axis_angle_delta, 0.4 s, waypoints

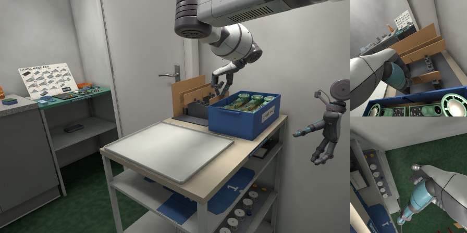R 302 -120 788, 39 72 -58, -41 -42 -81, 119, tips 21 -14 152, 30 130 154, 6 130 155. L 737 -83 958, 13 3 -99, -87 -47 -13, 0, tips 21 -45 153, 24 -72 155, 8 -54 93. Base. Camera -59 763 1237, 78 -53 -33, -58 -81 -7

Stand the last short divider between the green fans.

right position: 0.0 0.0 0.1; thumb: 0.0 0.0 0.0; index: 0.0 0.0 0.0; middle: 0.0 0.0 0.0
left position: 0.0 0.0 -1.1; rotation: 0.49 -0.60 -0.63 0.4; thumb: 0.0 0.0 0.0; index: 0.0 0.0 0.0; middle: 0.0 0.0 0.0
base: 0.0 0.0 0.0
